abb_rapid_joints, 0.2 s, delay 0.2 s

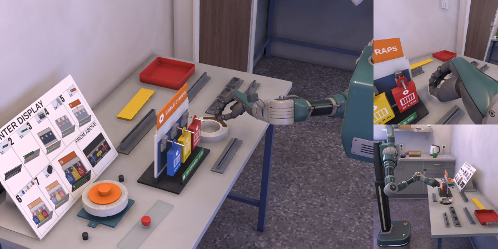R joints 4 43 -35 126 -30 -74 119, 515 -198 921, 73 18 -66, 51 -79 34, 7, tips 15 35 124, 24 55 125, 6 59 125, -10 43 56, -22 42 51. Torso joints 722. Base. Camera -11 1247 1893, 34 -76 -55, -91 -41 0
MoveAbsJ [4.2,43.3,-35.4,126.5,-29.9,-74.1,118.5], vmax, fine, tool0;
g_MoveTo 6.7;
Set_thumb [15.3,35.2,124.2];
Set_index [24.1,54.7,125.5];
Set_middle [6.1,59.1,125.0];
Set_ring [-9.9,42.8,55.7];
Set_little [-21.7,41.7,51.1];
Set_torso [722.5];
Set_base [0.0,0.0,0.0];

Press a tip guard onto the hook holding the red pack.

MoveAbsJ [0.6,32.9,-36.8,124.3,-46.6,-78.1,132.3], vmax, fine, tool0;
g_MoveTo 0.0;
Set_thumb [16.9,48.5,119.1];
Set_index [22.7,47.8,122.5];
Set_middle [5.9,52.2,122.1];
Set_ring [-10.1,43.1,55.5];
Set_little [-21.3,41.7,51.1];
Set_torso [721.6];
Set_base [0.1,-0.2,0.0];
